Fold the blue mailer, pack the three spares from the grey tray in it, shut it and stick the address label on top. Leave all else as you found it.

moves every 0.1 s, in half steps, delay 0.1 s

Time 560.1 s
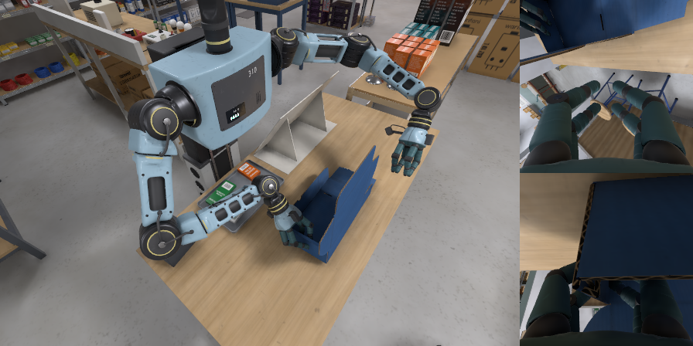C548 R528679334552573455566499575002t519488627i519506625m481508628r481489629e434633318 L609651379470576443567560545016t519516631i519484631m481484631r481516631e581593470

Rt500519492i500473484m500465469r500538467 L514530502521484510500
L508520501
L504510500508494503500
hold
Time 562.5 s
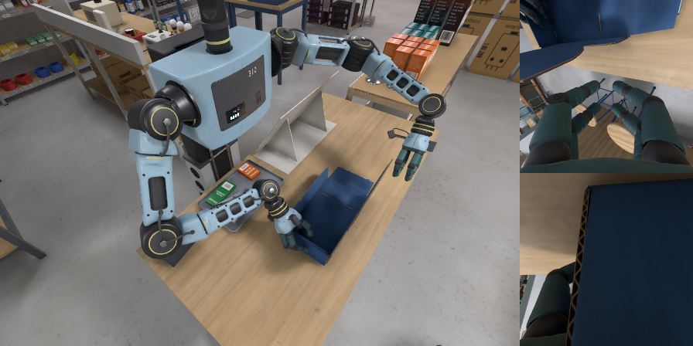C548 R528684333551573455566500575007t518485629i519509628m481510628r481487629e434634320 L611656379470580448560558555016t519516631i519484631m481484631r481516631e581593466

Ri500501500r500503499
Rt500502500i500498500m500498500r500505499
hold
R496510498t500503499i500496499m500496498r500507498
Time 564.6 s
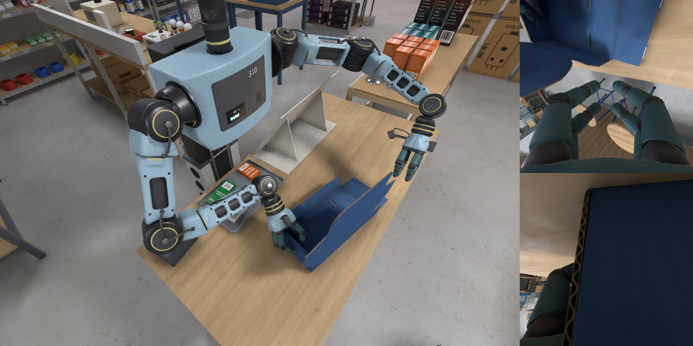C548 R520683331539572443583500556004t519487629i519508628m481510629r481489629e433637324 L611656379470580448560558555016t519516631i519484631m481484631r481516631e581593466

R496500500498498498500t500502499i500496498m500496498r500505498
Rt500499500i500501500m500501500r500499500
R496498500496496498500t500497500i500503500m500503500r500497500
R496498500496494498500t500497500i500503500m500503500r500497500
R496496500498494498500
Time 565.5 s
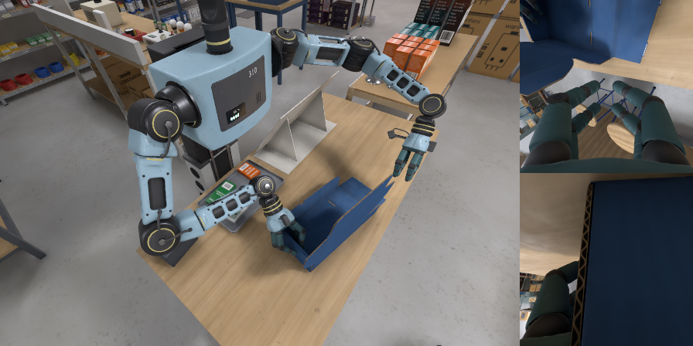C548 R520682331543571444580500560013t519484629i519513629m481514629r481485629e431636323 L611656379470580448560558555016t519516631i519484631m481484631r481516631e581593466

R498464500t500492502i500511502m500510502r500491502
R498436500500496500500e504486480
R498410500502498502500t500493501i500508501m500508501r500492501e512486479
R507402507511500509500t500490500i500512501m500511501r500489500e532492483
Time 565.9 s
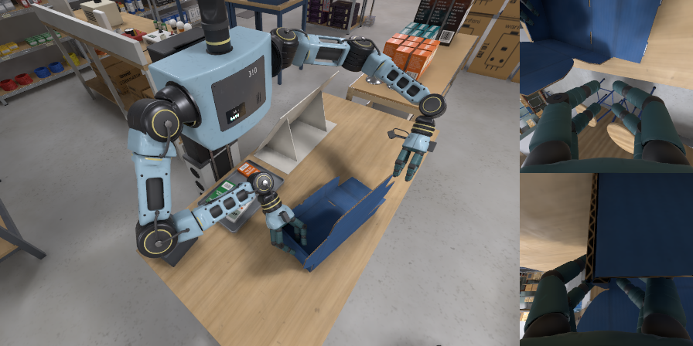C548 R520674331544571445578499562032t519475631i519524631m481524631r481476631e431634320 L611656379470580448560558555016t519516631i519484631m481484631r481516631e581593466

R516410516522500519500t500491500
R527436529537500530500m500507500
R536460538550500540500
R543478545557500547500
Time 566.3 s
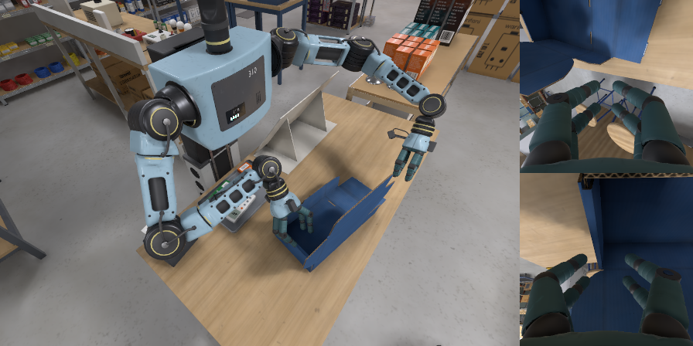C548 R523663335533585458579500562051t519466631i519534631m481533631r481467631e441635320 L611656379470580448560558555016t519516631i519484631m481484631r481516631e581593466

R545488547561500547500
R543502547559498547500e602494525
R537518544556498542500e585480509
R529538533541498531500e557476494
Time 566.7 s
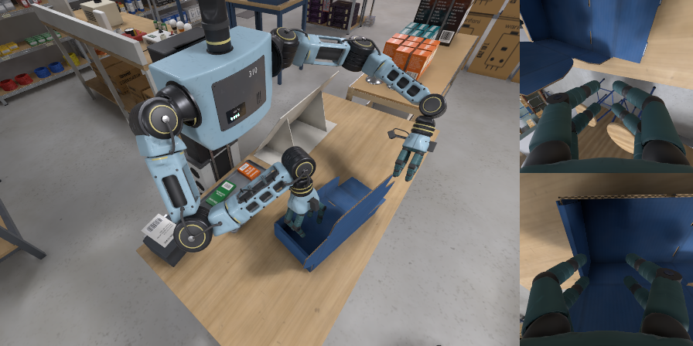C548 R530663343508599488578501562051t519466631i519534631m481534631r481466631e458635325 L611656379470580448560558555016t519516631i519484631m481484631r481516631e581593466

R516552522526500519500e528480485
R505564513e506488483
R497570506e493496489
R496572504
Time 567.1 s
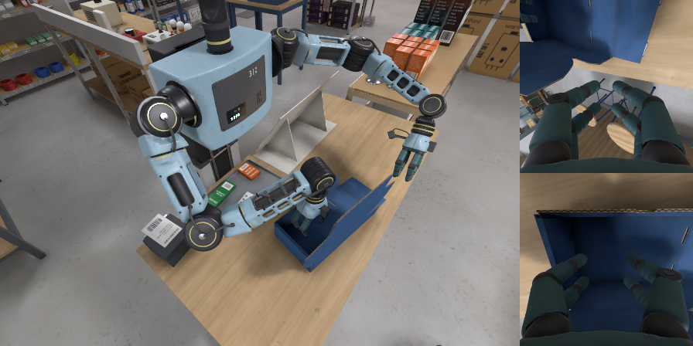C548 R533673346500600499578501562051t519466631i519534631m481534631r481466631e461633323 L611656379470580448560558555016t519516631i519484631m481484631r481516631e581593466

R496572504502500498500
R496572504
R496568502
R496558502
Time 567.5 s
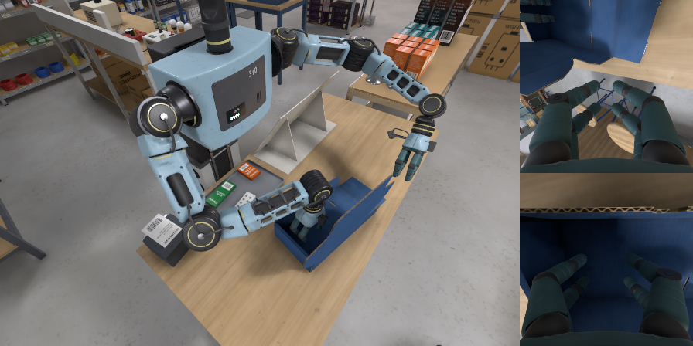C548 R532684347500600501578500562051t519466631i519534631m481534631r481466631e459634324 L611656379470580448560558555016t519516631i519484631m481484631r481516631e581593466

R496544502
R498526502
hold
hold
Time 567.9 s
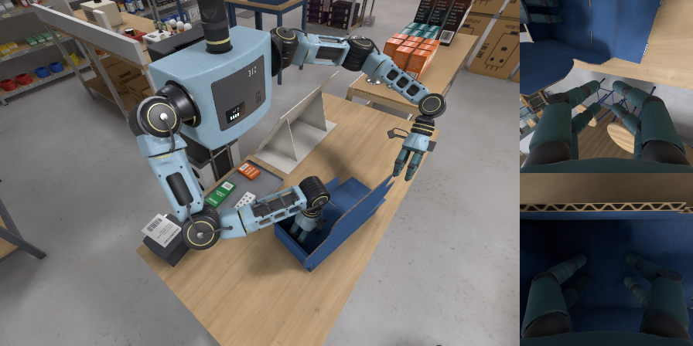C548 R532688347500600500578500562052t519466631i519534631m481534631r481466631e459635325 L611655379470580448560558555016t519516631i519484631m481484631r481516631e581593466

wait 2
Rm500501501
R496518500
Rm500502501r500501501 L498500498
Ri500502501e495490506 Le500490496
R496520500t500501501e495480508 Le499482492
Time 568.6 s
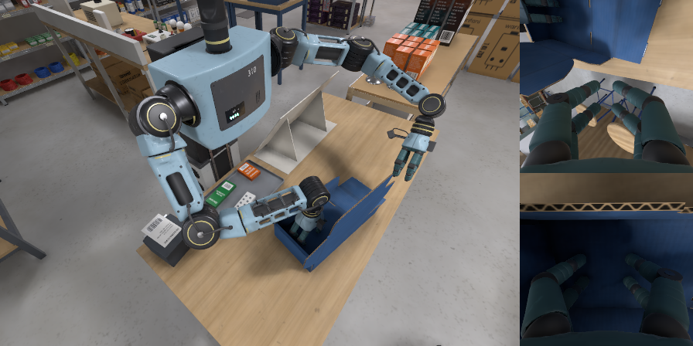C548 R533688347500600500578500562052t519466631i519533631m481533631r481466631e459635325 L611656379470580448560558555016t519516631i519484631m481484631r481516631e581593465

Re495470510 Le499476490
Re497466512 Le499474488
R496518500r500501501e496466514 Le497474488
Rm500503501e496468514 L500500500e497476490
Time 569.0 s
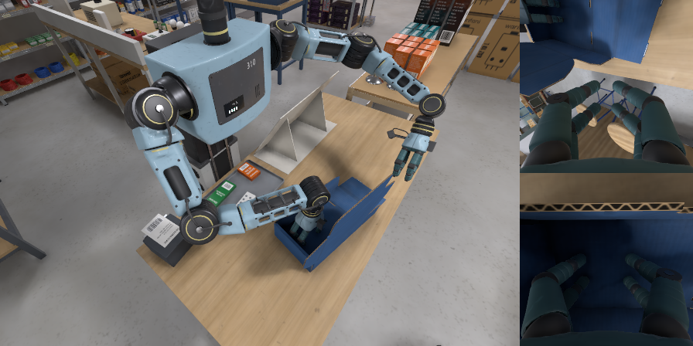C548 R533688347500600500578500562051t519466631i519533631m481533631r481465631e459629326 L611656379469580448560558555016t519516631i519484631m481484631r481516631e581589464

Ri500503501 Le499480492
hold
hold
Rm500504501
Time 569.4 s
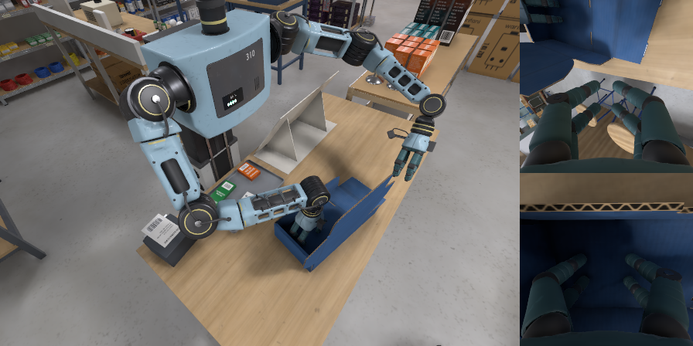C548 R533688347500600500578500562051t519466631i519533631m481533631r481466631e459626327 L611656379470580448560558555016t519516631i519484631m481484631r481516631e581587462

hold
Ri500503501
Rm500504500
hold
Ri500504500
Rr500501500 L500500500
R500518500 L502500502500498500500 B499500497
R504518502500498500500 L503500508 B498501495
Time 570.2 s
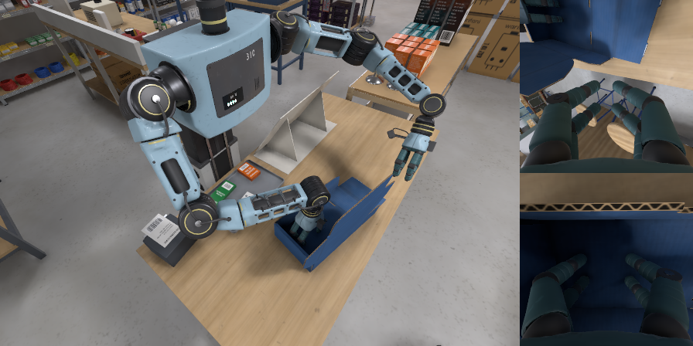C548 R532688347500600500578500562051t519466631i519534631m481536631r481466631e459626327 L611656379470580448560558555016t519516631i519484631m481484631r481516631e581587462

R506518503500496500500t499500501 L505498513500496500500 B498501492
R510518505500496498500i500503501m500501501 L506498517500494500500 B498502490
R513518506500494498500m500500501 L510498521500494500500 B497502487
R517518506500492498500m500499501 L513500526500492500500 B496502485
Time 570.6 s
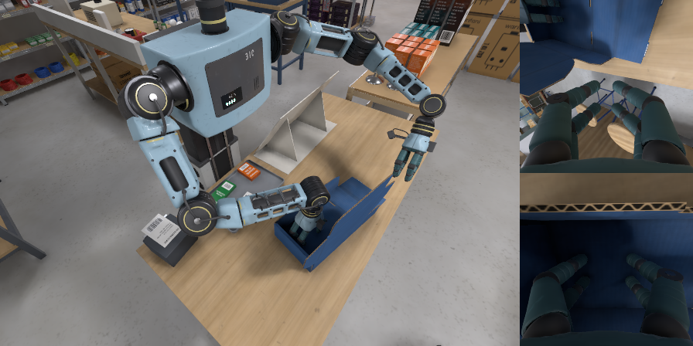C548 R532688347500600500579500562051t518467631i519535631m481537631r481467631e458625330 L611655378469580448560558554016t519516631i519484631m481484631r481516631e582586463

R519518506500492500500 L515500530500492500500 B495502484
R521518508500490500500t500498500m500498500r500499500 L515500532500490500500 B495503482
R525518509500490500500m500497500 L516500536502490500500 B495503480
R527518511500488500500m500496500r500498500 L518500540502490500500 B494503479
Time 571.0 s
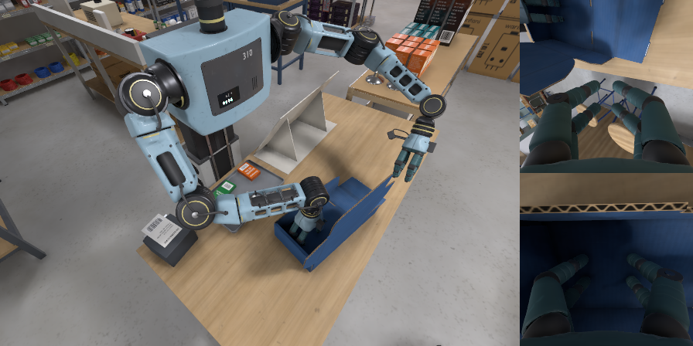C548 R532688347500600500579500561052t518468631i519535631m481537631r481467631e457624334 L611656378469580448561558554016t519516631i519484631m481484631r481516631e583586463

R527518509500488500500t501497501i500501501m500495500r500498501 L519498542500488500500 B494503478
R527518511500488500500r500497501 L519498544500488500500 B494504478
R529518511500488500500t501496501m500494500 L521498545500488500500 B494504477
R529518511500488500500 L521500545500488500500 B494504477
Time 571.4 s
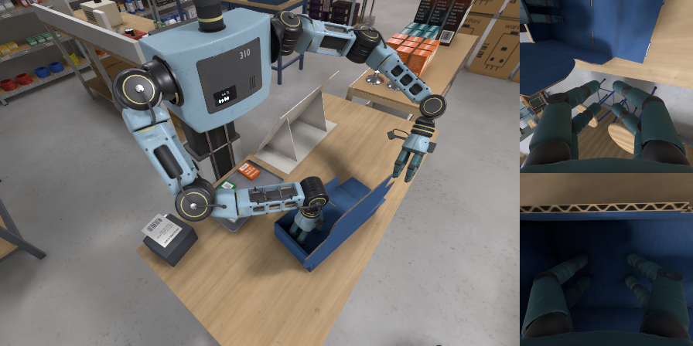C548 R532688347500600501579499561052t518467631i519535631m481536631r481467631e456623339 L610655378469580449561558554016t519516631i519484631m481484631r481516631e584585463

R529518511500488500500i500500501m500495500 L521500545500488500500 B494503477
R529518511500488500500t501496501r500497501 L519498544500488500500 B494503477
R527518509500488500500i500501500r500496501 L519498542502488500500 B494503478
R525518509500490500500t501495501i500499500 L518498540502488500500 B494503479
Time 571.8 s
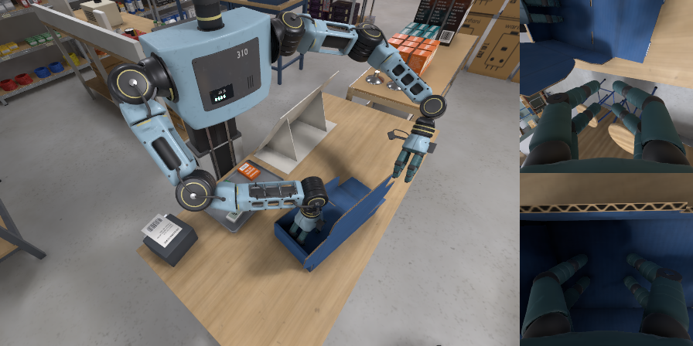C548 R532688347500600501579499561052t519467631i519535632m481533631r481467631e456621345 L610655378469580449561558554016t519516631i519484631m481484631r481516631e585583463

R523518509500490500500 L518500538500488500500 B495503481
R521518508500490500500 L516500536500490500500 B495503482
R519518506500492500500m500498500r500496501 L514500534500492500500 B495503484
R515518506500492500500 L513500530500492500500 B496502486
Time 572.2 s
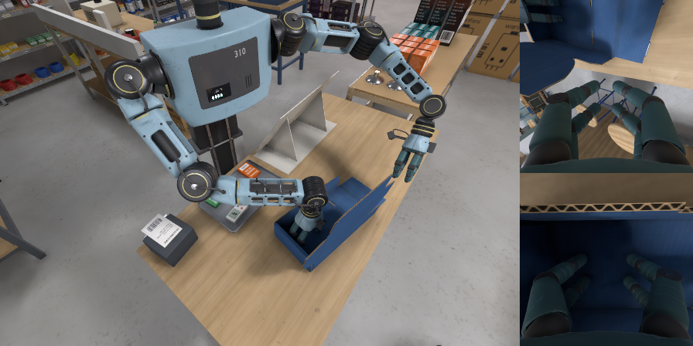C548 R532688347500600500579500562052t519466631i519534631m481532631r481466631e457619350 L611655378469580448561558554016t519516631i519484631m481484631r481516631e586582463

R511518505m500499500 L511500525 B497502488
R508518503500494500500t500496500r500496500 L510500519500494500500 B498502490
R506518503m500501500 L506498515 B498501492
Ri500501500 L505498511500496500500 B499500495
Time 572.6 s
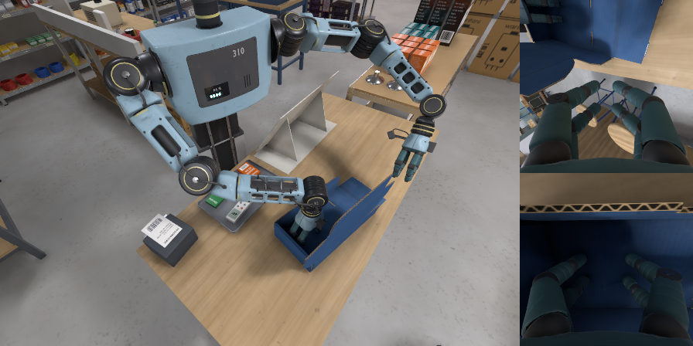C548 R532688347500600500579500562052t519465631i519533631m481531631r481465631e458617353 L611656378469580448560558554016t519516631i519484631m481484631r481516631e587581463

R498518500500498500500
Rm500502500
Rm500503501r500498501
Ri500502501
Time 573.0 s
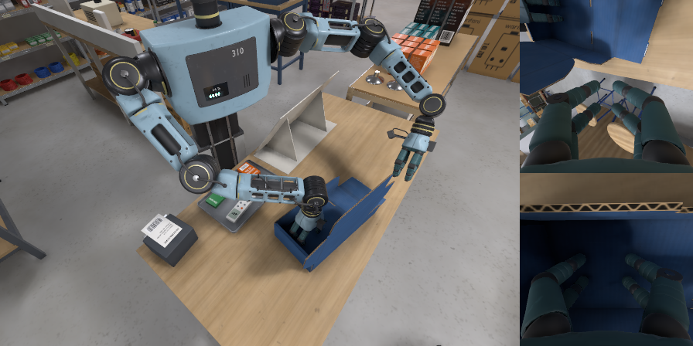C548 R533688347500600500579500562052t519465631i519533631m481531631r481464631e458617353 L611655379470580448560558555016t519516631i519484631m481484631r481516631e586581464

Rm500504501
Rt500498501i500503501m500505501
Rm500506501r500499501
hold
Rt500498500i500503501m500507501r500499500
hold
Rm500508501r500499500
Rt500499500i500504501r500500501
Rm500509501
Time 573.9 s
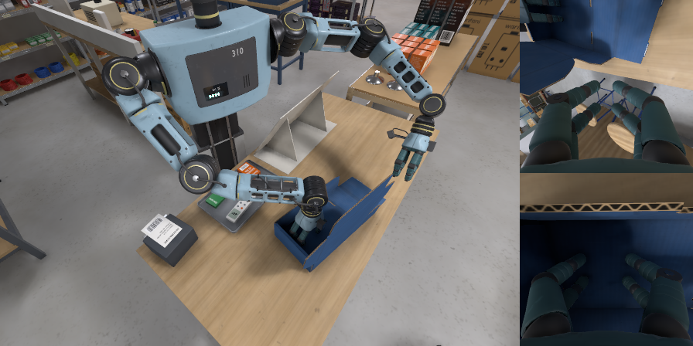C548 R532688347500600500578500562052t519465631i519534631m481532631r481465631e458617353 L611655379470580448560558555016t519516631i519484631m481484631r481516631e586581464

hold
R500502498500500500500 L501506488500504500500
R498508500t499499501m500508501 L509522459500516500500
R498514500 L510540429502526500500
R496520500t500501500m500505500 L496554411502528500500
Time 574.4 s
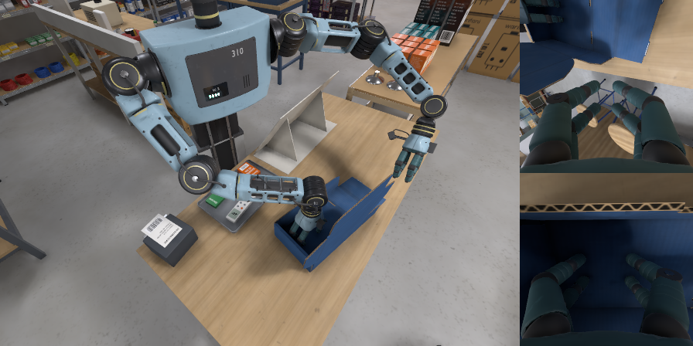C548 R533688347500600500579500562054t519464631i519534631m481537632r481465631e458617353 L612657376467580449562559552016t519516631i519484631m481484631r481516631e587584456

R496524500t500505499i500494499m500494499r500507499 L476562407502522500500
Rt500510499i500486498m500486498r500515498 L457566417
Rt500514498i500479496m500479496r500521496 L449570430500506498500
Ri500481497m500481497r500520496 L457574451
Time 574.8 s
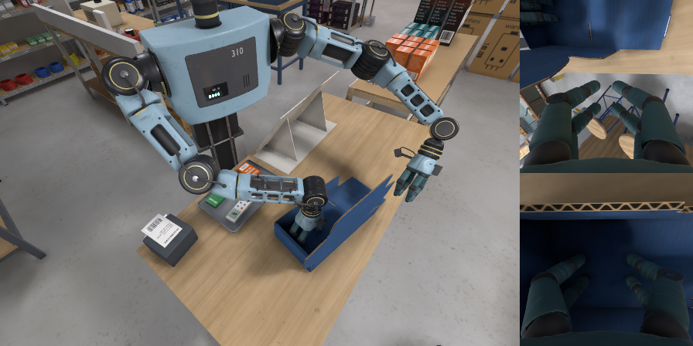C548 R533688347500600500579500562050t519467631i519533631m481533631r481467631e458617353 L608667362461580454568559544016t519516631i519484631m481484631r481516631e585593439

Rt500508499i500489498m500490498r500511498 L467574468
Rt500504500i500501501m500502501r500497501 L476574481
R498520504t500501501i500508502m500507502r500491502 L477566493
Rt500500501i500510502m500509502r500490502 L468546513e497512510
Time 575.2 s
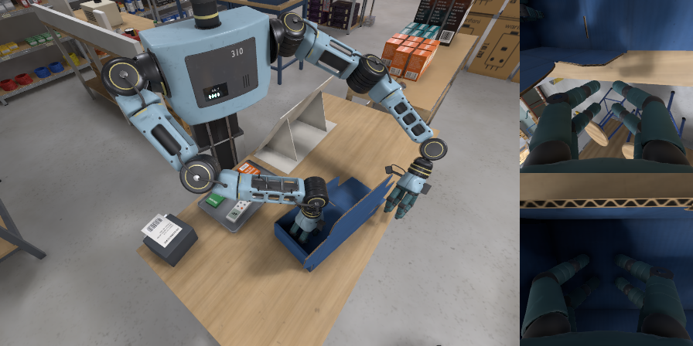C548 R532688346499600499578501562033t519469629i519519628m481520628r481480629e459616353 L603678356461580454568559544016t519516631i519484631m481484631r481516631e581599433

Ri500511503m500510503r500491502 L456524531
Rt500499501i500511502m500510502r500491501 L447510546
Rm500510502 L440504550502500500500
Rt500499501i500510502m500510502r500492501 L435500543502500498500
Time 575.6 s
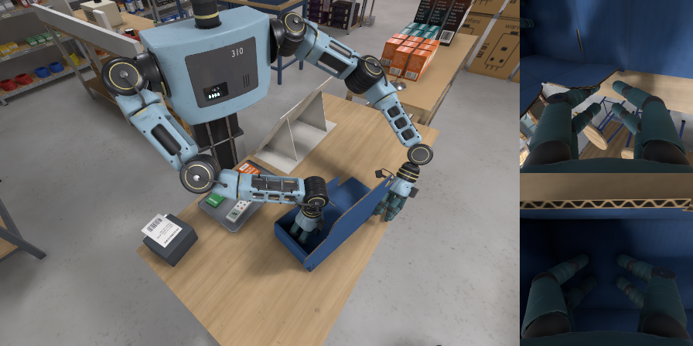C548 R532688347499600499578501562037t519469630i519522629m481522629r481475629e459616353 L596683361462580454569558544016t519516631i519484631m481484631r481516631e583598443

Ri500510502m500510502 L428498532504500496500
Rt500499501 L423496520507500493500
L420496509509500491500
Rr500495501 L422496495509498487500
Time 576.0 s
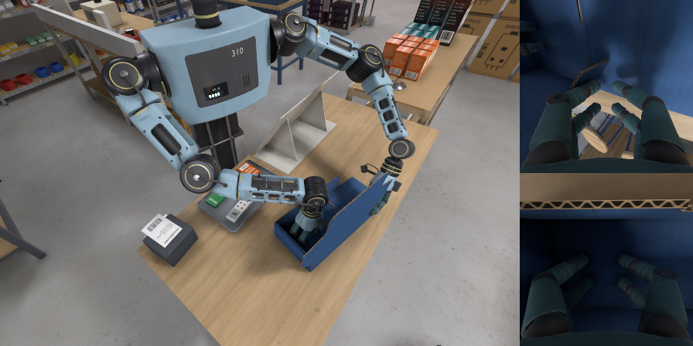C548 R532688347499600500578501562040t519468630i519524629m481524629r481472629e459616353 L585683366465583456570554546015t519516631i519485631m481484631r481516631e585594450

Rt500499501 L426496482511498487500
L431496468511498487500e505486468
L440496457509498489500e503494456
L455496449m500498500e499500452
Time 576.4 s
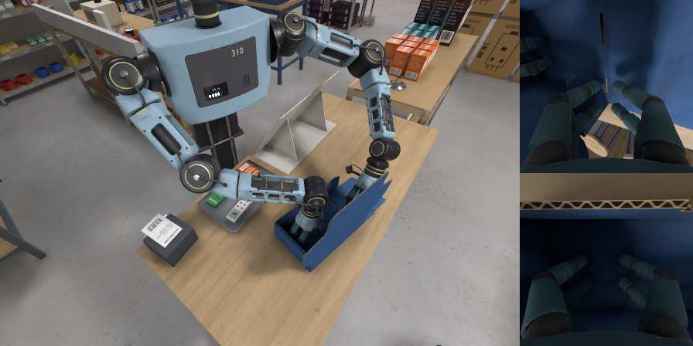C548 R533688347499600499578501562040t519468630i519524629m481525629r481472630e459616353 L574682364471588461573546550015t519516631i519485631m481487631r481516631e586591447

Rt500499501 L474498459
Ri500508502m500508502 L504500498500500502500m500496501
L533502544495502506500
Ri500508502 L560504579490502515500m500497501
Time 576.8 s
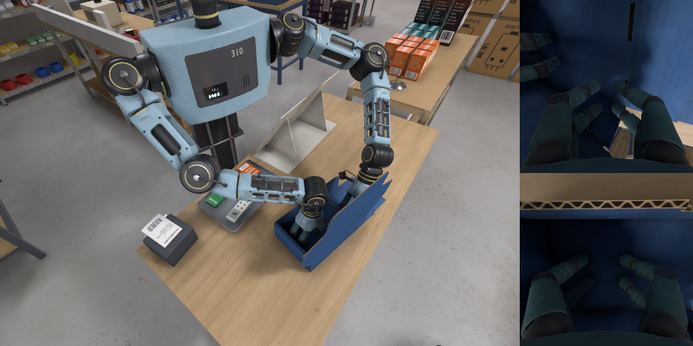C548 R532688347499600500578501562040t519468630i519525629m481525629r481472630e459616354 L570682360473589462574544551015t519516631i519485631m481485631r481516631e586592445

L572504598490504521500
L560504613493502523500
L541502625502502522500m500501500
L519502635506500521500
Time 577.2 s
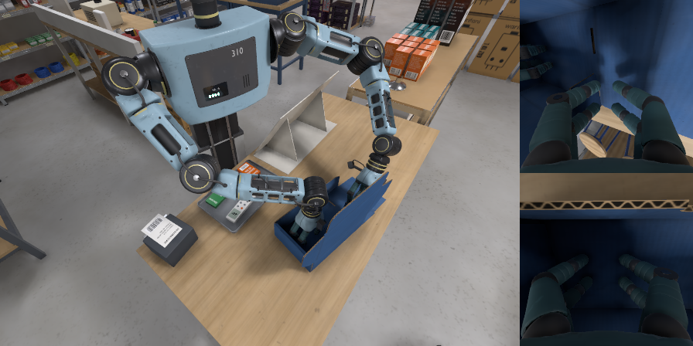C548 R533688347500600500578501562041t519468630i519525629m481525629r481471630e458617353 L580683376463583459569554548015t519516631i519485631m481483631r481516631e585590458

L501500637508500517500
L477500632507500513500
L454500628505502509500
L434500622503502506500
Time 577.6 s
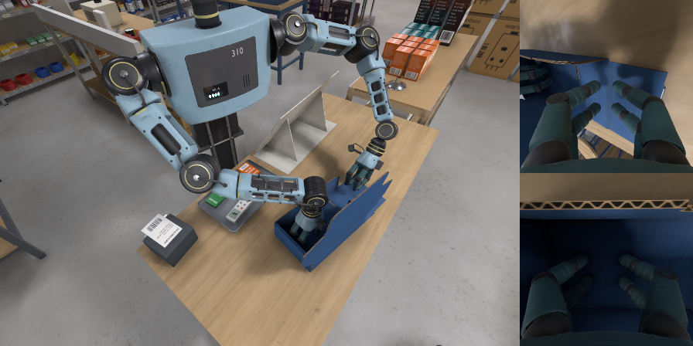C548 R533688347500600500578501562041t519468630i519525629m481525629r481471630e458617353 L579683398456581462564558550015t519516631i519485631m481484631r481516631e584584471

L426500603
L430500555
L439500505
L447500470
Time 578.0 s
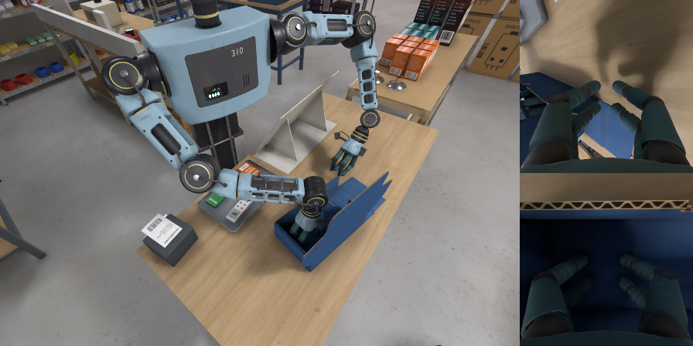C548 R532688347500600500578501562041t519468630i519525629m481525629r481471630e458616353 L568683412454581463563559550015t519516631i519485631m481484631r481516631e582578477

L457500453
L484500442
L509500437
L528500433e510526463
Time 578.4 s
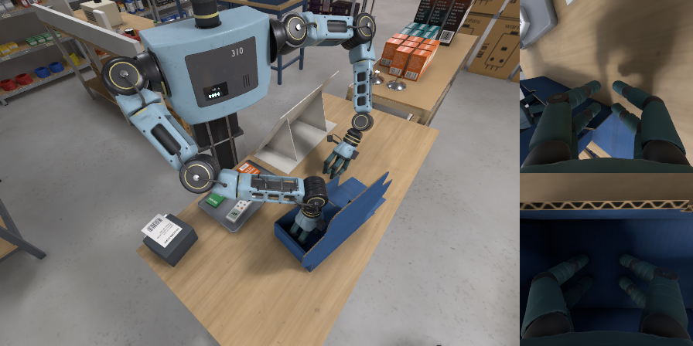C548 R532688347500600500578500562041t519468630i519525629m481525629r481471630e458617353 L563683405454581463563559550015t519516631i519485631m481484631r481516631e583582474

L532498429e511524459
L526498426502500496500
L517498423505500492500
L503498422507500491500
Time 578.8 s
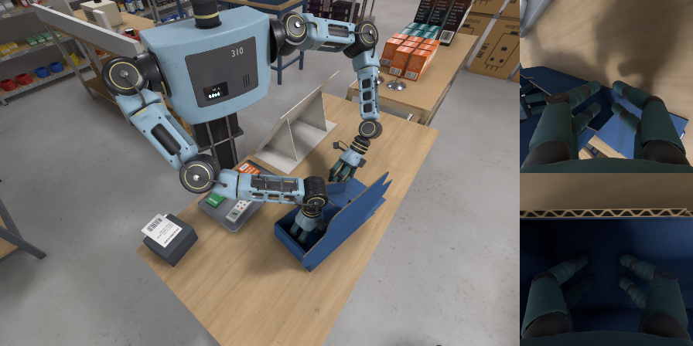C548 R532688347500600500578500562041t519468630i519525629m481525629r481471630e458617353 L567683394454581464564558550015t519516631i519485631m481485631r481516631e584586467

L490498422509500489500
L478496425512498485500m500499500
L467496430512498483500
L454496439510498485500
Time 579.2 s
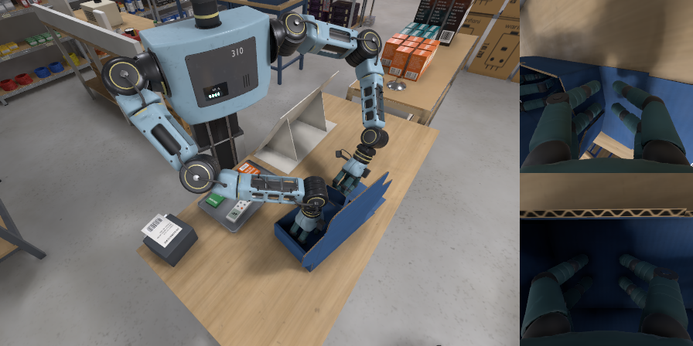C548 R533688347500600500578500562041t519468630i519525629m481525629r481471630e458617353 L566683382459586468567551553015t519516631i519485631m481485631r481516631e585589459

L445496452509500487500
L441498467
L455498485
L498502504500500500500i500498501
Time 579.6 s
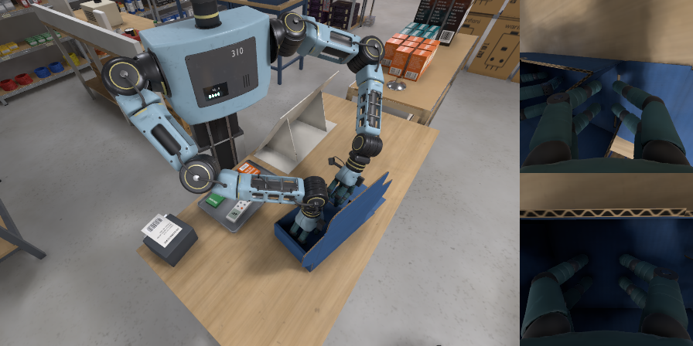C548 R532688347500600500578500562041t519468630i519525629m481525629r481471630e458617353 L558682375465590472570544556014t519516631i519486631m481484631r481516631e585591453

L544502521495500506500
L582504541491500513500
L602504558486500519500i500499500
L614502557484500516500e498486540
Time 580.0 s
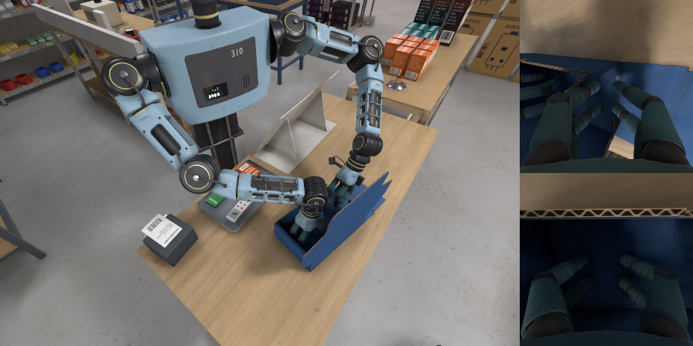C548 R532688347500600500578500562041t519468630i519525629m481525629r481471630e458617353 L565682379462587470568549555016t519516631i519484632m481484631r481516631e585590458

L623498552486502515500i500500499
L625492548489510511500
L623486550491522511500i500501500
L615476555491540513500
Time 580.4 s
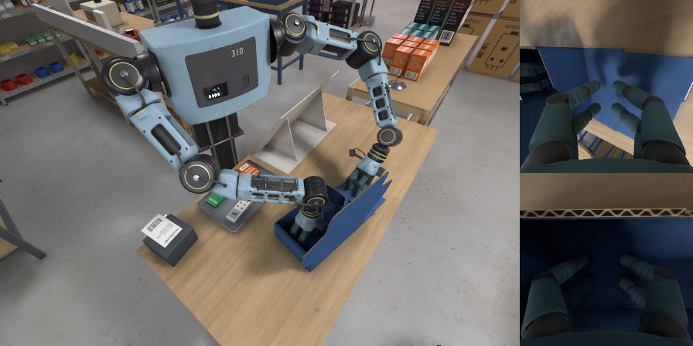C548 R533688347500600500578500562041t519468630i519525629m481525629r481471630e458617353 L584682388453582466565558549016t519516631i519484631m481484631r481516631e585590460

L599478555493550513500
L570498544493548511500
L539518526495538510500
L517522512
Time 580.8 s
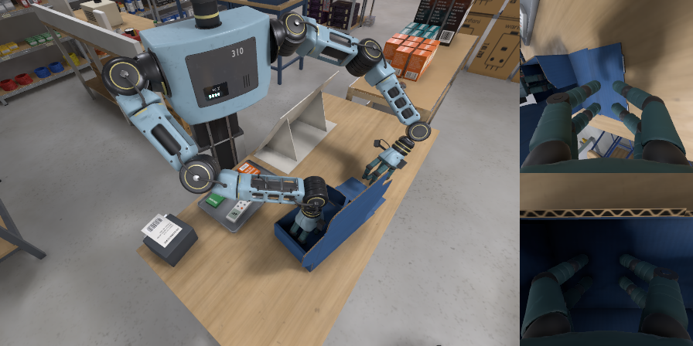C548 R533688347500600500578500562041t519468630i519525629m481525629r481471630e458617353 L599680396441576475571564529015t519516631i519485631m481484631r481516631e584596450

hold
hold
hold
hold
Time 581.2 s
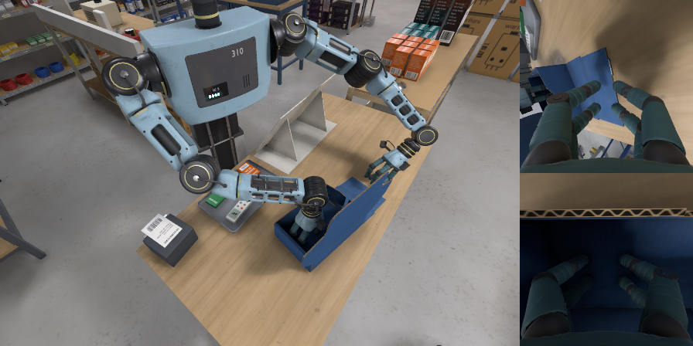C548 R533688347500600500578500562041t519468630i519525629m481525629r481471630e458617353 L600682397438575478571566524015t519516631i519485631m481484631r481516631e583598446

hold
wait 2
L500502498
hold
hold
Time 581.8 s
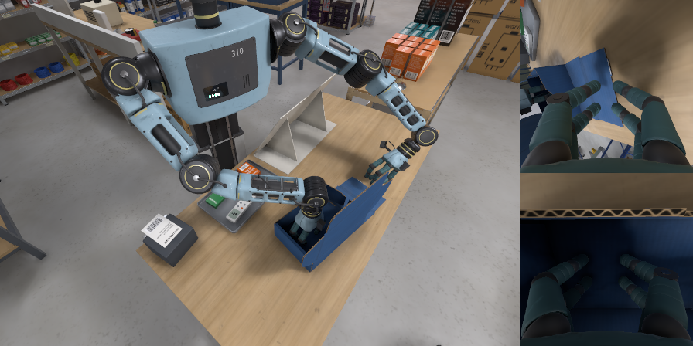C548 R533688347500600500578500562041t519468630i519525629m481525629r481471630e458617353 L600682397438575479571566524015t519516631i519485631m481484631r481516631e583598445

hold
R496522502 L498510498
L494518495
L492526495
L491528493
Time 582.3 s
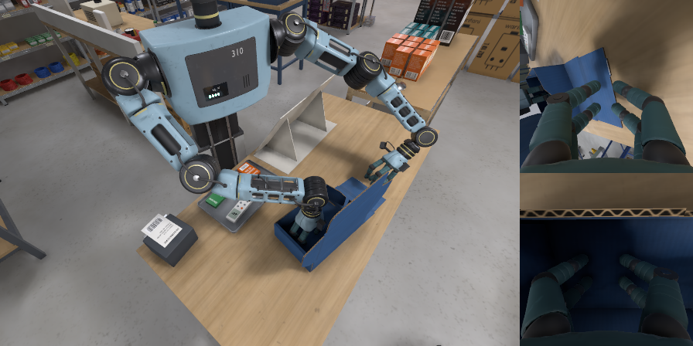C548 R533688347500600500578500562041t519468630i519525629m481525629r481471630e458617353 L600684397438575479571566524015t519516631i519485631m481484631r481516631e582600443

L487522491
L483512486
L485504488
L487502491498500500500
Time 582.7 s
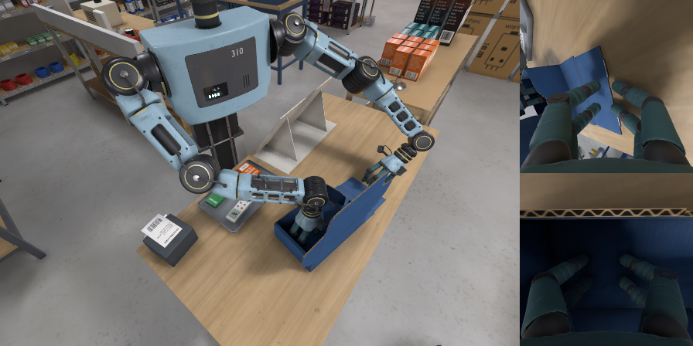C548 R533688347500600500578500562041t519468630i519525629m481525629r481471630e458617353 L599687396438576479572566524014t519514631i519485631m481484631r481515631e581601443

L489500495484502496500r500501500
L488498499471504491500e510482553
L488496501461502488500t500502500
L488494503457496485500
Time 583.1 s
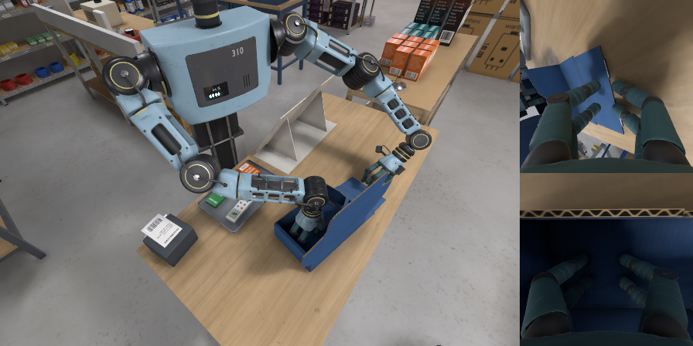C548 R533688347500600500578501562041t519467630i519525629m481525629r481470630e458617353 L598686396441576472574565518013t519514631i519485631m481484631r481518631e583599450

L487494505455490485500r500496500
L488492503457486485500t500504502r500494500
L492494501469490491500t500505502r500492499
L494496499481494494500r500491498
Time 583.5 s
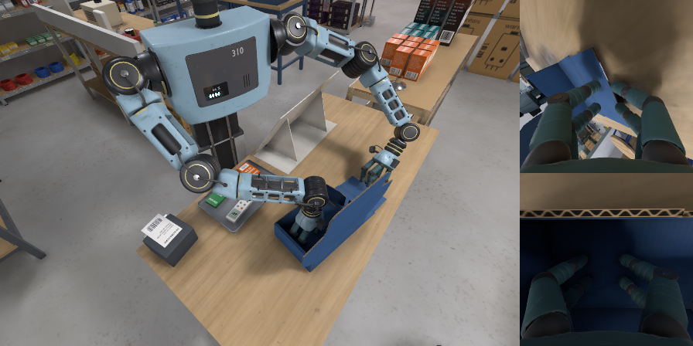C548 R533688347500600500578501562041t519467630i519525629m481525629r481470630e458617353 L597685396449572452579561507013t519514630i519485631m481484631r481521633e582595462

Lr500490498
L494500495496500500500t500505501r500490497
Lr500490497
L494502495r500490497
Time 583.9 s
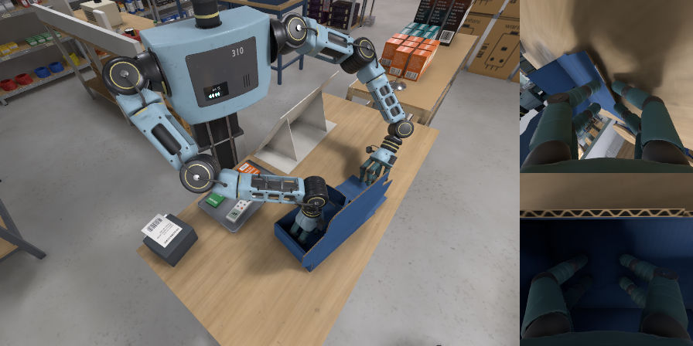C548 R533688347500600500578501562041t519468630i519525629m481525629r481470630e458617353 L597685397452570447580560506014t519515631i519485631m481484631r481519632e582595464

Lr500489497
Lt500504502
L492502495500500502500r500489497e496508504
L489502495500486502500e492504521
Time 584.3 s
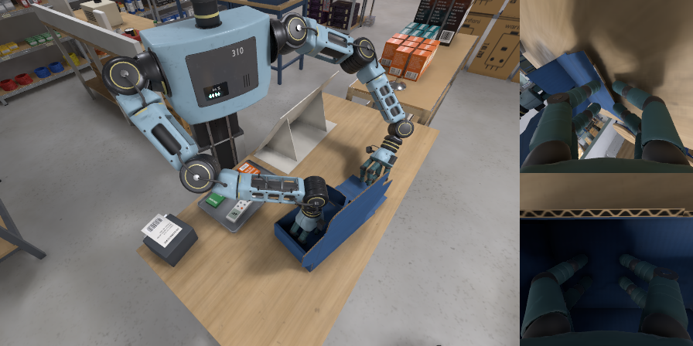C548 R533688347500600500578501562041t519467630i519525629m481525629r481470630e458617353 L597685397452570447580560506014t519515631i519485631m481484631r481517632e582595464

L485502492498470500500r500489497e489498541
L483504490498458500500t500505501r500490496e486490551
L481504490498452500500e486488551
L481502488498450502500r500491497e485488549
